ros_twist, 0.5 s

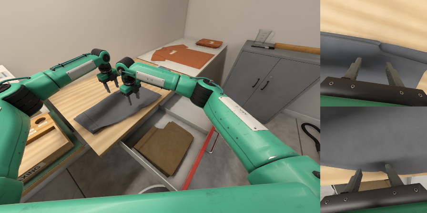R 625 124 225, 0 0 -100, 80 -61 0, 59. L 749 277 229, 1 0 -100, 79 -62 0, 60. Base. Camera 137 -3 660, 70 -4 -72, -6 -100 0

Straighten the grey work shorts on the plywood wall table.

right_twist: {linear: {x: 0.002, y: 0.005, z: -0.058}, angular: {x: 0.00, y: 0.02, z: 0.00}}
right_gripper: {position: 0.062}
left_twist: {linear: {x: 0.001, y: 0.010, z: -0.062}, angular: {x: 0.00, y: 0.00, z: 0.00}}
left_gripper: {position: 0.063}
cmd_vel: {linear: {x: 0.000, y: 0.000}, angular: {z: 0.000}}
